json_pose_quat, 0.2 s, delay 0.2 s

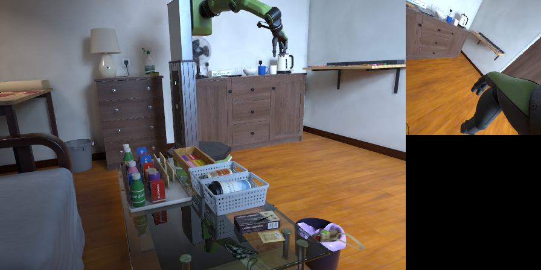R 211 -703 960, 1 3 -100, 93 37 2, 73, tips 15 3 125, 24 90 126, 6 91 125, -10 41 66. Base. Camera -881 -1979 903, 41 88 -24, 90 -43 -4
{"arm": {"position": [0.211, -0.703, 0.960], "rotation": [0.004, -0.561, -0.827, -0.018], "gripper": 0.073, "thumb": [0.015, 0.003, 0.125], "index": [0.024, 0.090, 0.126], "middle": [0.006, 0.091, 0.125], "ring": [-0.010, 0.041, 0.066]}, "base": [0.000, 0.000, 0.000]}

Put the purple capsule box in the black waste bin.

{"arm": {"position": [0.210, -0.703, 0.959], "ring": [-0.010, 0.040, 0.066]}, "base": [0.132, -0.010, -0.152]}
